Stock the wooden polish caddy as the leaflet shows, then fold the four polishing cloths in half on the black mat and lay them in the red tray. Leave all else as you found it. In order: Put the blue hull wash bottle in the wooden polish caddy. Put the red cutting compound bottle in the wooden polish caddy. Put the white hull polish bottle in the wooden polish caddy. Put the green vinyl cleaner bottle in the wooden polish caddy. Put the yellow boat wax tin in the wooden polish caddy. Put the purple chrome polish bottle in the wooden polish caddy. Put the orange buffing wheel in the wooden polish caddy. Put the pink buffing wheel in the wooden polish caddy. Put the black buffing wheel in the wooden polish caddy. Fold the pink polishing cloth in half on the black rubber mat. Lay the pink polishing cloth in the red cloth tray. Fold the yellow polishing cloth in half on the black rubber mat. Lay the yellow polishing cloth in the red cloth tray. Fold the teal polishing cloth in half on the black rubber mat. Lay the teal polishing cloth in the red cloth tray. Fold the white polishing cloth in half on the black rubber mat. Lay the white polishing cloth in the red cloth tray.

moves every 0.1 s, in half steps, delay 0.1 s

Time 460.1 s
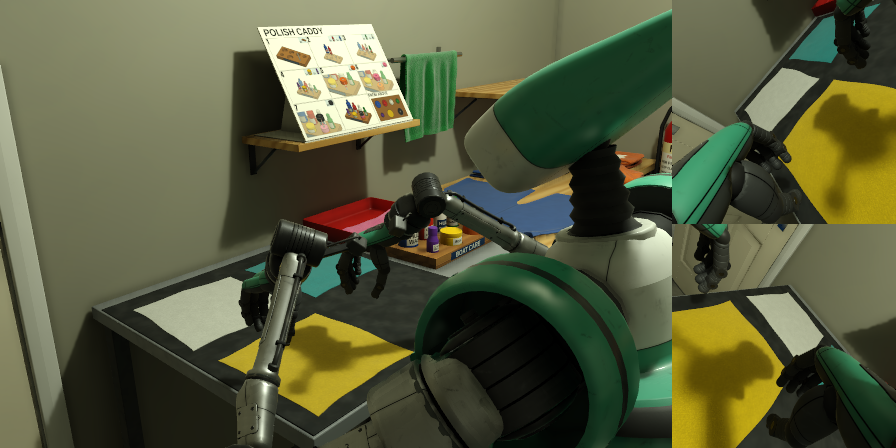C518 R512620512495600505409493541034t515522624i521571626m504571625r487572622l473574609e610614518 L476620473494600505547507412034t515478625i521429625m504429626r487428622l472426610e478619378

R548554455495500494500 L547552453495498494500
R535548467 L534548466
R523540478 L522540477
R513530488 L513532485
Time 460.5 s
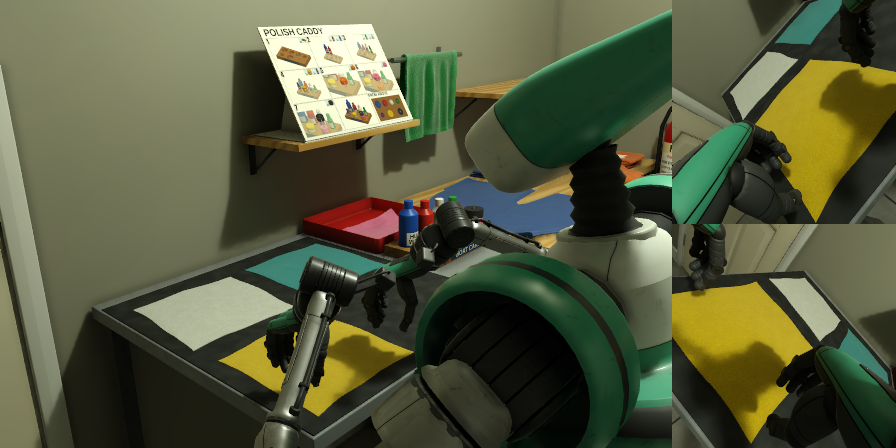C518 R523633501498600501409498542034t515522624i521571626m504571625r487572622l473574609e622617516 L487633462498600502549502413034t515478625i521429625m504429626r487428622l472426610e482624365

R507524493 L509524492
R503518497 L504518496
R501514499 L500512500
R500512500 L497512500
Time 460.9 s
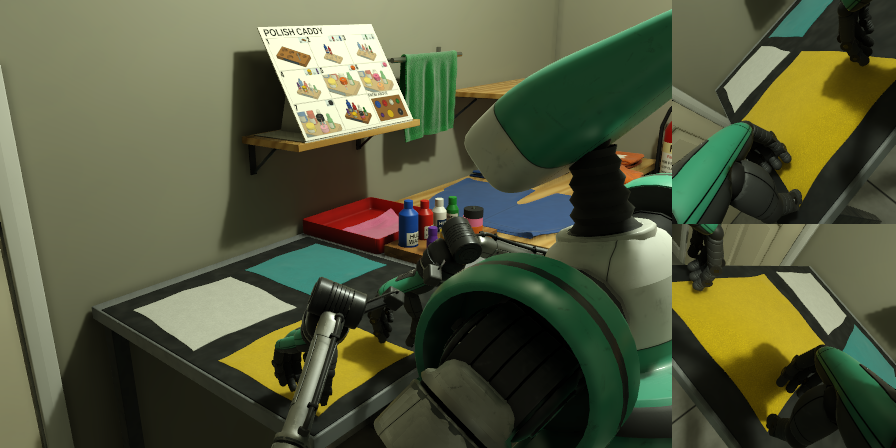C518 R525638500498600501409498542034t515522624i521571626m504571625r487572622l473574609e624618515 L488638460498600501549502413034t515478625i521429625m504429626r487428622l472426610e483625362

R500512500 L499512499
R500512500 L501512499
R501512501 L501510501
R501508501 L500506500
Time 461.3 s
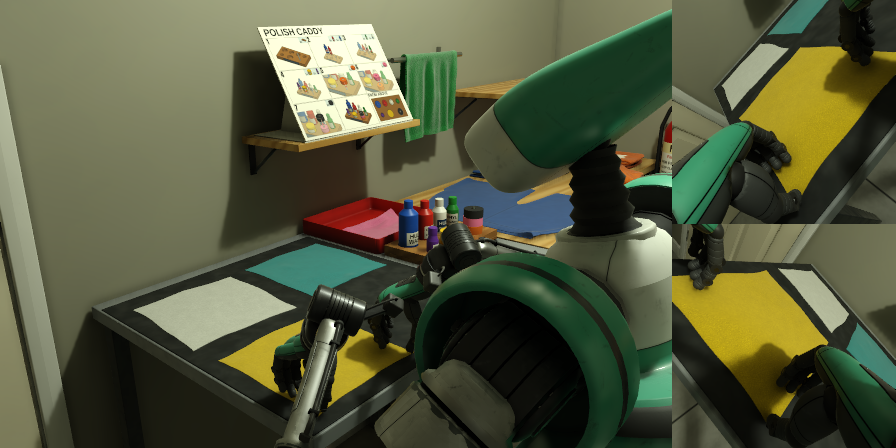C518 R525640500498600501409498542034t515522624i521571626m504571625r487572622l473574609e625619514 L488640460498600501549502413034t515478625i521429625m504429626r487428622l472426610e484625361

R500504500 L500504500
hold
R500504500
Rt500500501
hold
Rt500501501i500499500m500498500r500498500l500499500 Lt500499500i500501500m500501500r500501500l501501500
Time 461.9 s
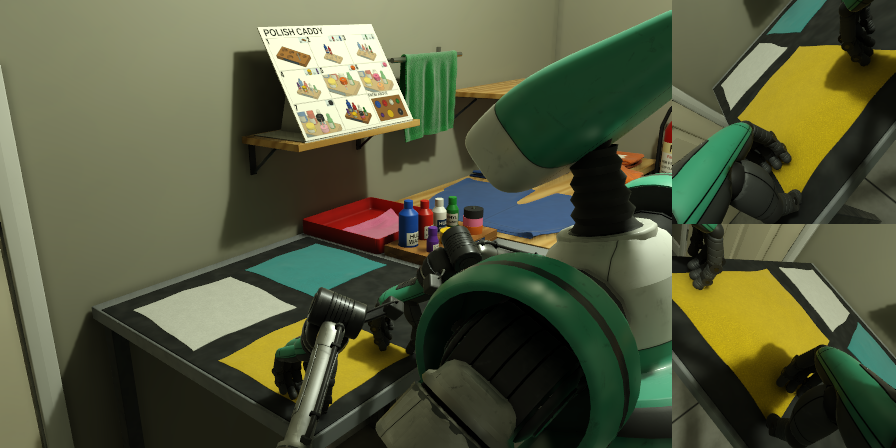C518 R525641500498600501409498542034t515523624i521571626m504572625r487572622l473574609e625619514 L488641460498600501549502413034t515478625i521429625m504429626r487428622l472426610e484625361

Rt501504499i500496499r500493500l500493500
Rt501510498i499494499m500497499r500493500 Lt500497500i500503500m500503500r500503500l500502500
Rt501515496i499492498m500496499r500494500l500494500 Lt501493499i500503499m500502499r500506500l500506500
R497504500t501514497 Lt501488498i500505499m500503499r500506500
